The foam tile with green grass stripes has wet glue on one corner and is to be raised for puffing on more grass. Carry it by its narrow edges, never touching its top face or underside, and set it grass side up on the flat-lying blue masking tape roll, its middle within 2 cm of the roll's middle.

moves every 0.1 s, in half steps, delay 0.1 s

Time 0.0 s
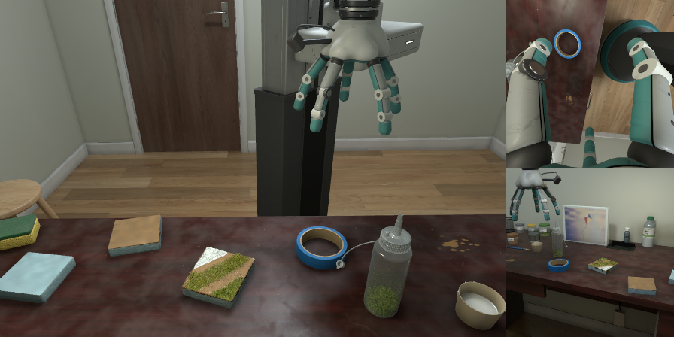C529 R540553395500600500571500570158t500410647i585472647m553573647r447573647l415472647e556420466

hold
R495502496500504500500t500501500i499500500m499499500r501499500l501500500
R488508492500512500500t500506502i491503503m494492503r506492503l509503503
R474518483500522500500t500501500i499501500m499499500r501499500l501501500
R458530472500530500500t500503499i497501499m499498499r501498499l503501499
R442538459500532500500t500502499m500499499r501499499
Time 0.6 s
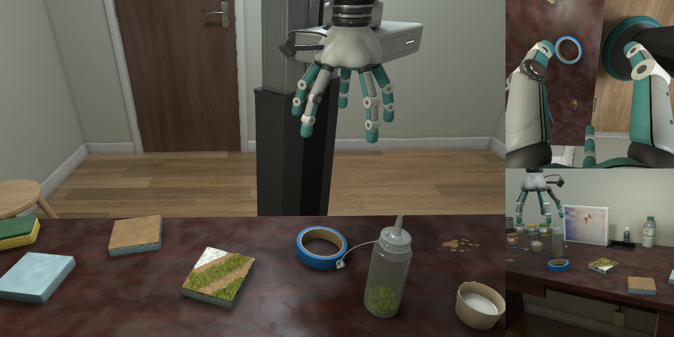C529 R534557391500600500581500558156t500413647i581474648m550569648r450569648l419474648e553422460

R430544451500534500500t500504499i497501499m498498499l503501499
R422546446500534500500t500504500i496501500m498497500r502497500l504501500
R421546446499534502500t500504500i495501500m498497500r502497500l505502500
R421546446497534501500t500504500i495501500m498497500l505501500
R421546446497536501500i496502500m498497500r502497500l504501500
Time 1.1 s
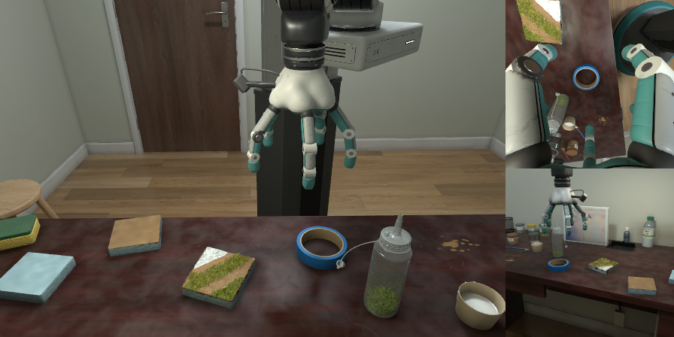C529 R513570377501600500596499529145t500420647i575475647m547565647r453565647l425476647e541434442

R422550446499536502500t500502500i496502500m498497500l504501500
R426554448499534502500t500503500i496502500m498497500r502497500l504502500
R430558451499534502500t500503500i496501500m498497499r502497499l504502500
R433564454497534501500t500503500i496501500m498497500l504502500
R441568461497534501500t500503500i496501500m498497500r502497500l504501500
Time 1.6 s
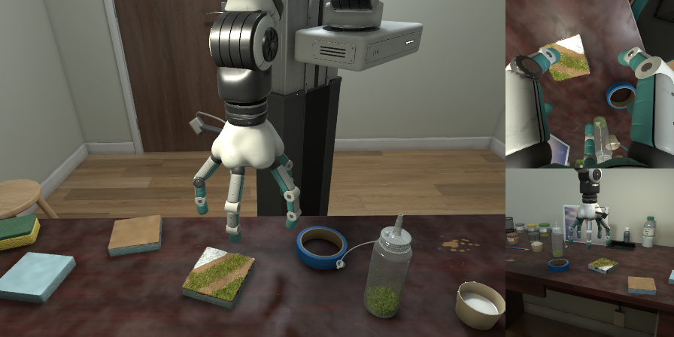C529 R493586362501600501600499496134t500424647i569478647m544560647r456560647l431478647e528453427

R452568466497534501500t500503500m497496500r503496500
R465564477499532502500t500503500
R481556488499528502500t500504500
R492542493497522501500t500502500i496501500m498497500r502497500l504501500
R499526497497514501500t500509500i484505500m491488500r509488500l516505500
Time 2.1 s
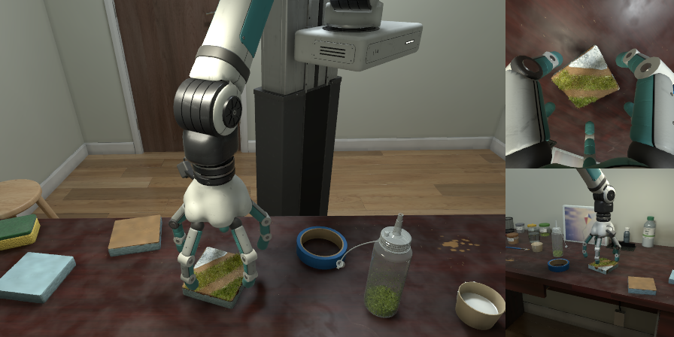C529 R484602356500600500595500469124t500429647i566478647m541556647r459556647l434478647e521469421

R500512500t500501500i499500500m500501500r500499500l501500500
R501504503500502500500i504499500m502503500r498502500l496499500
Rr496506500
hold
hold
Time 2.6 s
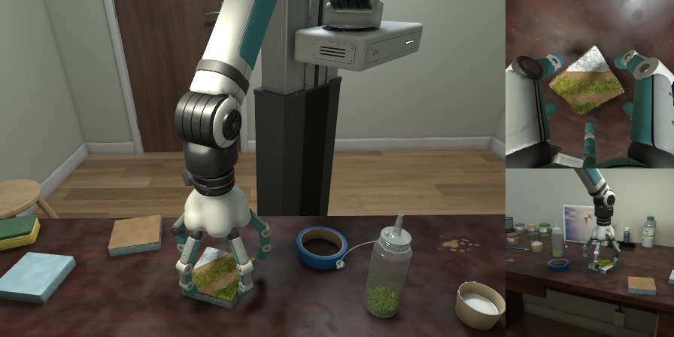C529 R484604356500600500594500466123t500430647i566479647m541556647r460556647l434479647e521471420

hold
hold
R501496503
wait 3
R500506500
R500516500
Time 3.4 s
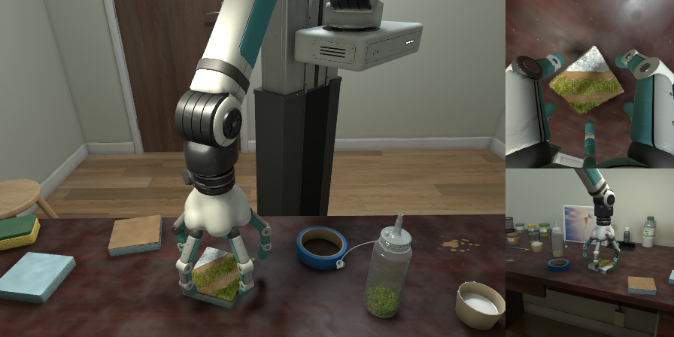C529 R484604356500600500594500466123t500430647i566479647m541556647r460556647l434479647e521471420

R500526500
R502530501t500504500i499500500m499499500r501499500l501500500
R502526501t500508500i495501500m497496500r503496500l505501500
R502516501t500511500i492503500m495493500r505493500l508503500
Rt500510500i490503500m494491500r506492500l510503500
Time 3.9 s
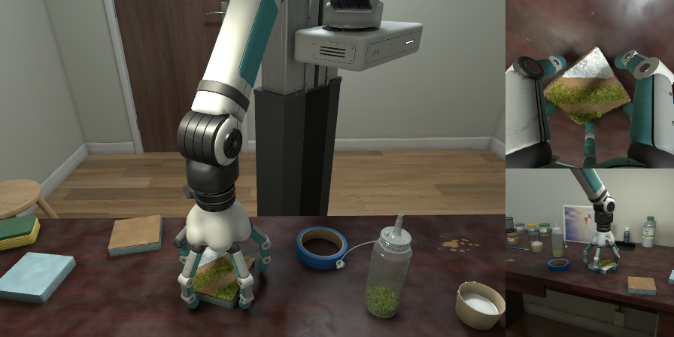C529 R484611356500600500594500466116t500436647i563479647m539554647r461554647l436479647e520476418

Ri491503500m494492500r506492500l510503500
Rt500499500i495501500m500499500r503496500l505501500
Rt500493500i499500500m500499500r500499500l501500500
Rt500498500i494502500m497495500r503496500l505502500
Rt500503500i489504499m493491499r506491499l510504499
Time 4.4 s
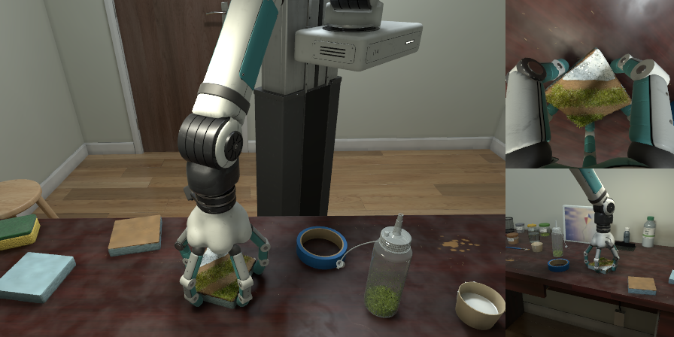C529 R484612356500600500594500466106t500437647i557481647m536549647r466548647l443481647e520476418

hold
Rt500503500r505493499l510504499
Rm498493500r503494499l510504499
R501488503500498500500r502494499
R505478506
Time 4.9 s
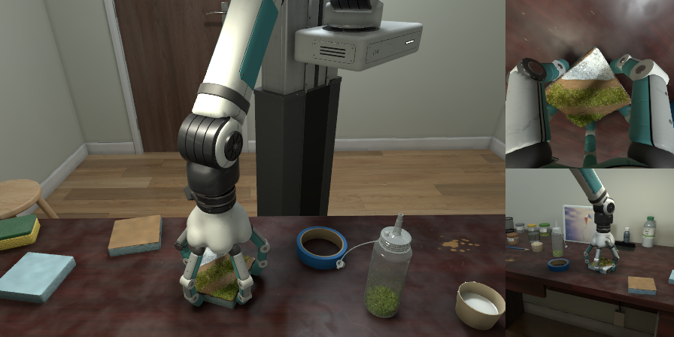C529 R484611356500600500594500467099t500440647i556481647m532546647r469545646l444481647e520476418

R512464516500498500500m499493500r501494500
R525456529500496500500
R545452543r500493500
R564458556500496500500m499493499
R578468558500496500500m500493499
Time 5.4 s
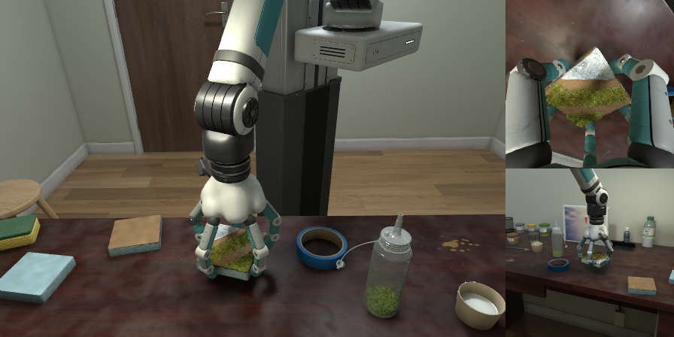C529 R494600365500600500595500469099t500440647i556481647m532546647r468545647l444481647e526460423

R588478555500496500500
R595486544
R599492533501496498500
R595500517
R584506505500496500500
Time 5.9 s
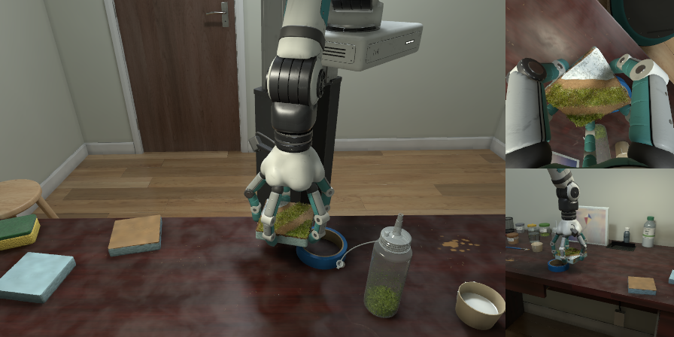C529 R519597375500600500596500473099t500439647i556480647m533546646r468545647l444481647e538449426

R568512498
R550516493501498498500
R531516495501498498500m500492500
R514512496r500493499
R504506499
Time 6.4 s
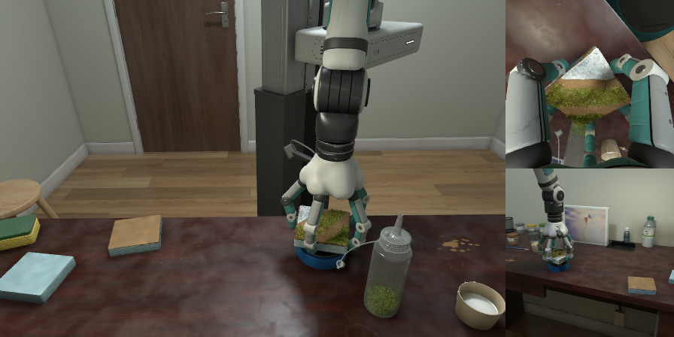C529 R531601374500600500597500475099t500439647i556480647m533546647r468545647l444481647e544450423

R500502500500500500500
R499498502
Rm500493499
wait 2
R499504502
R499510502
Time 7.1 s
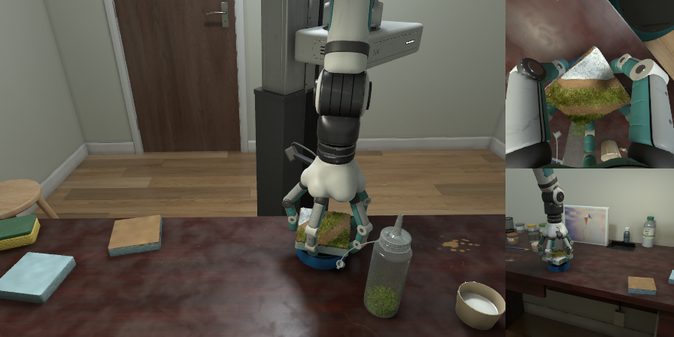C529 R531602373500600500597500475099t500439647i556480647m533546646r468545646l444480647e544451422

R499512502
R500512500m501493499
R499510502
hold
R499500502t500503500r500493500
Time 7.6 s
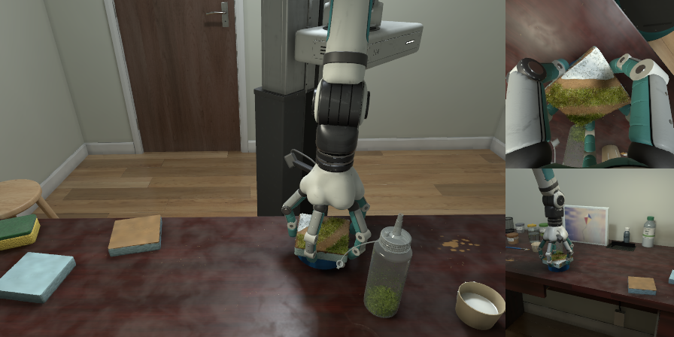C529 R531605373500600500597500475099t500439647i556480647m533546646r468545646l444480647e544453421

hold
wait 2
Rt500502500i495503500m500496500r500497500l505502500
Rt500501500i500500501m500500501r500500499l500500501
Rt500499500i501500500m500501500r500501500l499500500
Rt500499500m501501500r499501500
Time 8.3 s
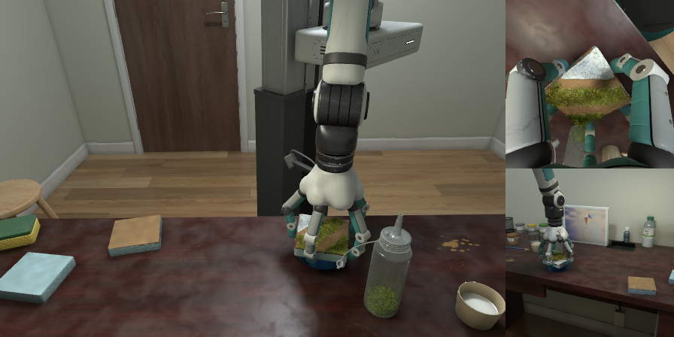C529 R531605373500600500597500475101t500439647i557480647m533547647r468546646l443480647e544453421

Rt500499500i501499499l499500499
Rt500498500i501499500m502501500r498501500
Rt500495500i504498500m503504500r497504500l496499500
Ri504500500m504506500r495506500
Rt500498500
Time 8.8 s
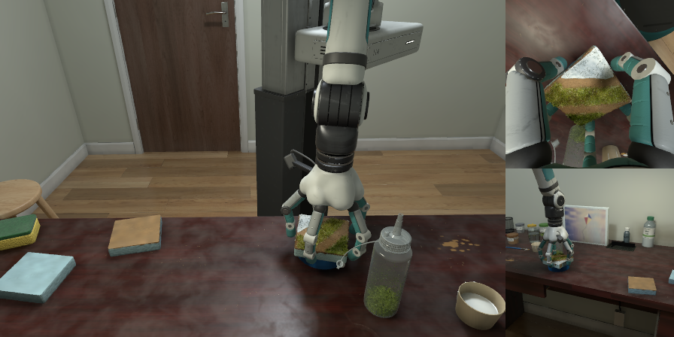C529 R531605373500600500597500475110t500434647i560479647m536550647r465549647l440479647e544453421

Rt500501500l498500500
R501494503t500499500i503500500m502502500r497503500l497500500
R501484503t500498500m502502500r497503500l497500500
R501466504
R501448504t500496500i504499500m503504500r497504500l496499500
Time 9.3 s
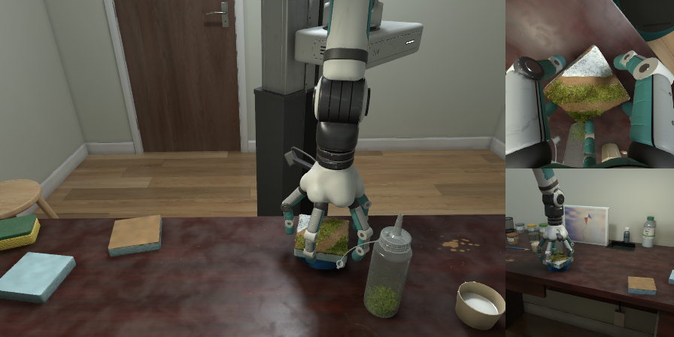C529 R531603373500600500597500475118t500433647i564479647m539554647r461554647l436479647e544452422

R503430511t500498500i502499500m501502500r499502500l498499500
R505414523t500495500i505498500m503504500r497504500l495498500
R509414532t500499500i502499500m501501500r499501500l498499500
R510428541t500496500i504499500m503504500r498504500l496499500
R510452541t500499500i502500500m501501500r499501500l499500500
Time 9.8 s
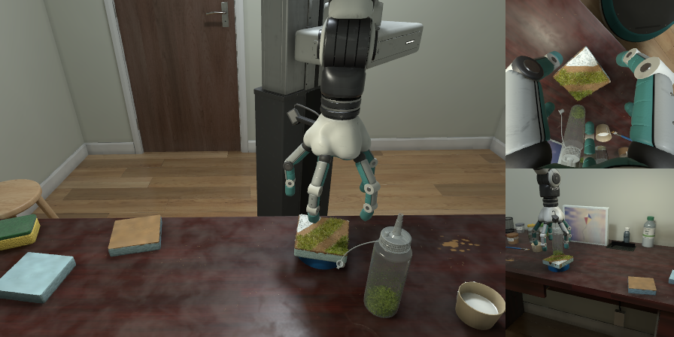C529 R532583379500600500597500475127t500428647i568478647m542557647r458558647l432478647e547439434

R507472532t500496500i505499500m503504500r497504500l496499500
R505486518t500494500i506498500m503505500r496505500l494498500
R502494507
hold
hold
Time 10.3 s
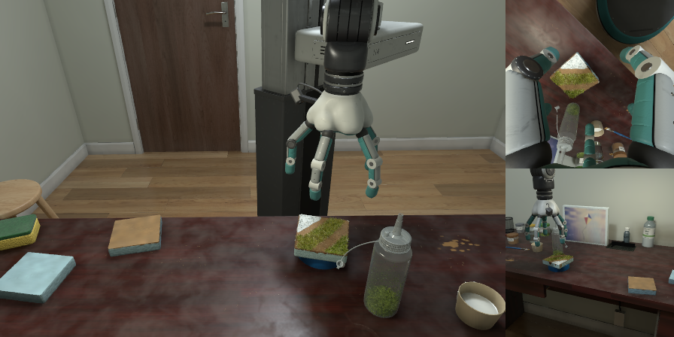C529 R534578384500600500597500475141t500421647i574476647m546563647r454563647l426476647e549432441

hold
hold
hold
hold
hold
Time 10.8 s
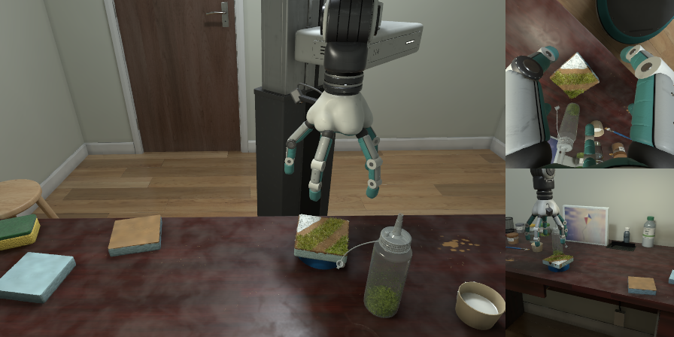C529 R534578384500600500597500475142t500421647i575476647m546564647r454564647l425476647e549432441

hold
hold
hold
hold
hold
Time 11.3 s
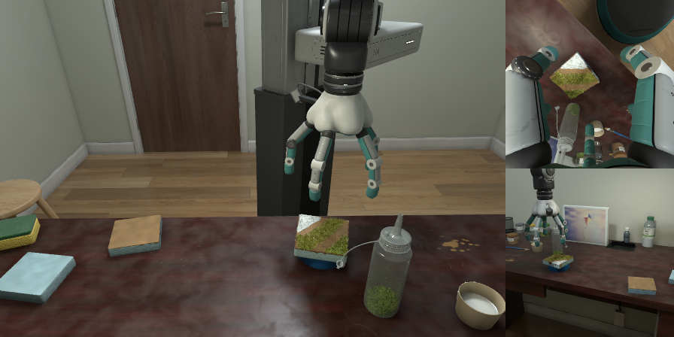C529 R534578384500600500597500475142t500421647i575476647m546564647r454564647l425476647e549432441

done
